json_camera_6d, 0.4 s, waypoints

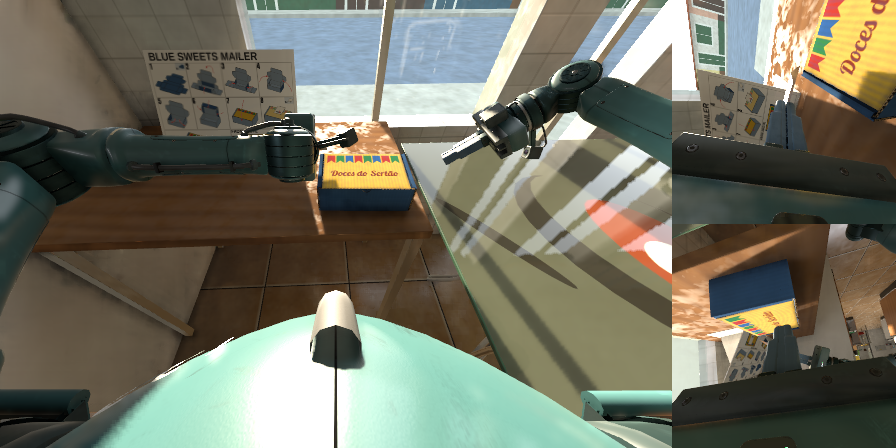R 244 -145 486, -76 42 50, -1 76 -65, 0. L -61 -175 495, 0 -39 92, 0 92 39, 0. Base. Head 0 49. Camera 415, 0 -66 -75
{"right": {"position": [0.244, -0.145, 0.486], "rotation": [0.650, 0.503, 0.569, -0.013, 0.756, -0.654], "gripper": 0.000}, "left": {"position": [-0.061, -0.175, 0.495], "rotation": [1.000, 0.006, -0.003, -0.004, 0.921, 0.390], "gripper": 0.000}, "base": [0.000, 0.000, 0.000], "head": [-0.001, 0.851]}

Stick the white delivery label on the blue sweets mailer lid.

{"right": {"position": [0.245, -0.145, 0.486], "rotation": [0.650, 0.504, 0.570, -0.013, 0.756, -0.654], "gripper": 0.000}, "left": {"position": [0.093, -0.167, 0.484], "rotation": [1.000, 0.011, -0.007, -0.007, 0.917, 0.398], "gripper": 0.000}, "base": [0.000, 0.000, 0.000], "head": [-0.001, 0.851]}
